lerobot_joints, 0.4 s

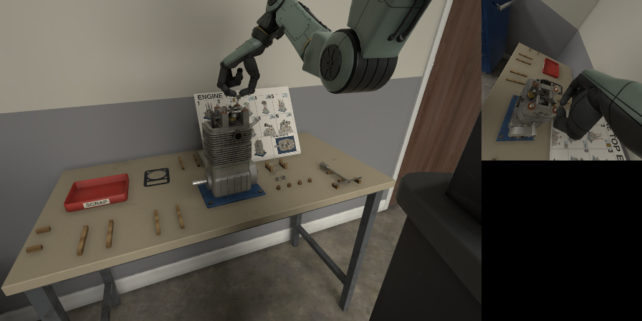R joints -19 21 94 36 -101 -62, 531 289 1060, 0 0 -100, -6 100 0, 0, tips 22 41 129, 24 68 131, 8 53 80, -14 50 71. Torso joints 830. Base. Camera -214 221 1218, 89 7 -45, 8 -100 -1
{"j1.pos": -19.4, "j2.pos": 20.9, "j3.pos": 94.5, "j4.pos": 35.9, "j5.pos": -100.9, "j6.pos": -62.3, "grip.pos": 0, "thumb_x.pos": 22.5, "thumb_y.pos": 41.1, "thumb_z.pos": 128.9, "index_x.pos": 24.4, "index_y.pos": 67.9, "index_z.pos": 130.9, "middle_x.pos": 8.3, "middle_y.pos": 52.7, "middle_z.pos": 80.0, "ring_x.pos": -13.8, "ring_y.pos": 50.2, "ring_z.pos": 71.0, "t1.pos": 829.8, "forward.pos": 0.0, "left.pos": 0.0, "turn_left.pos": 0.0}

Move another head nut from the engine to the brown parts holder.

{"j1.pos": -12.0, "j2.pos": 17.6, "j3.pos": 99.4, "j4.pos": 33.8, "j5.pos": -96.0, "j6.pos": -51.0, "grip.pos": 0, "thumb_x.pos": 23.0, "thumb_y.pos": 44.0, "thumb_z.pos": 127.7, "index_x.pos": 24.6, "index_y.pos": 65.2, "index_z.pos": 129.7, "middle_x.pos": 8.3, "middle_y.pos": 52.8, "middle_z.pos": 80.3, "ring_x.pos": -13.9, "ring_y.pos": 50.2, "ring_z.pos": 71.2, "t1.pos": 829.7, "forward.pos": 0.0, "left.pos": 0.0, "turn_left.pos": 0.0}
